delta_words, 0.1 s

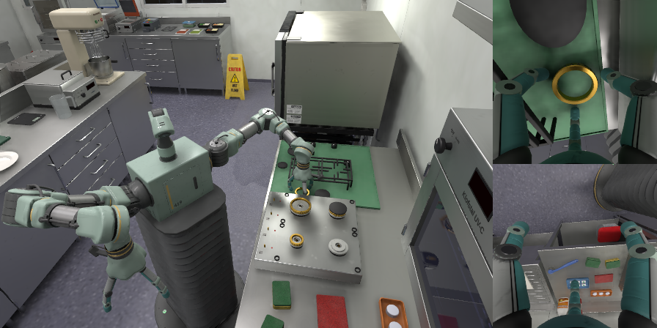R -319 727 460, 0 100 0, 73 0 68, 142, tips 0 -82 147, 71 41 147, -71 41 147. L 228 1056 1168, 0 100 -5, 6 -5 -100, 89, tips 0 52 146, 45 -26 146, -45 -26 146. Base. Camera 1080, -3 60 80, 100 5 0

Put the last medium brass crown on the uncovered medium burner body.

R right 0 L right 1 down 1 away 2 tipaway 0 close 6t500495500i496503500m505503500 B500500500
